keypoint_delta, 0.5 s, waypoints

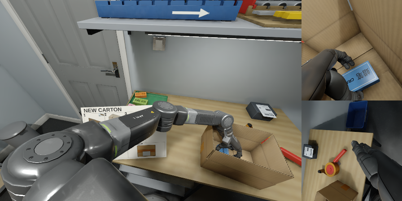R 712 338 -5, -41 38 83, 69 72 1, 30, tips 55 104 74, 27 144 97, 4 153 102, -18 145 97, -40 122 85. L 392 620 251, -15 98 -14, -92 -8 39, 63, tips 15 -7 124, 24 -86 125, 6 -85 125, -10 -40 64, -22 -39 56. Base. Head 37 42. Camera 661, 0 67 74, 100 0 0

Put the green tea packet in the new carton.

R500500500503503500497496500t500500500i500500500r500499500l500499501 L488309511494498497505500501t500501500i500500500m500500500r500500502l500500503 B500500500 E499500
